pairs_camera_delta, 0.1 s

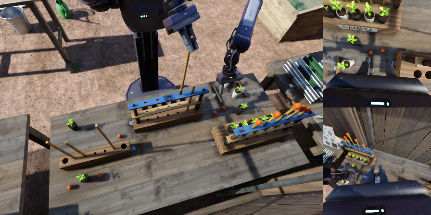R 107 -206 628, 44 82 37, -77 56 -32, 10. L 358 -91 1029, 8 74 67, -96 23 -14, 41. Base. Camera 1780, 1 -47 -88

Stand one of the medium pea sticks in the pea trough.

R: position x=+0 y=+1 z=+3 grip=-10 | L: position x=+0 y=+0 z=+0 | base forward=+0 left=+0 turn_left=+0.0
